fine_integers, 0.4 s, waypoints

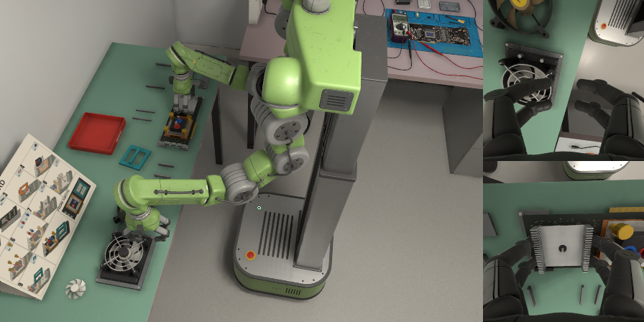R 481 -229 33, 2 0 -100, 0 100 0, 79, tips 19 -49 147, 18 46 146, -18 46 146, -18 -49 146. L 420 393 116, 0 0 -100, -98 -18 0, 34, tips 18 25 131, 18 -25 131, -18 -25 131, -18 25 131. Base. Camera 43 892 1295, 11 -57 -82, -98 -18 0
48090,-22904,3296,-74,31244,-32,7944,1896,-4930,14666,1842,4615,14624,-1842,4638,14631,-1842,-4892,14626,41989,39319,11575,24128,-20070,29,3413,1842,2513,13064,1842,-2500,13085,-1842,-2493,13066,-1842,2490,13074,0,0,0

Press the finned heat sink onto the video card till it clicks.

47584,-23109,1323,-82,31397,-8,6454,1886,-2456,14406,1842,535,13737,-1842,541,13734,-1842,-323,13640,42076,39263,11583,24121,-20064,-6,3436,1842,2492,13094,1842,-2503,13104,-1842,-2521,13077,-1842,2485,13094,-5,-3,1
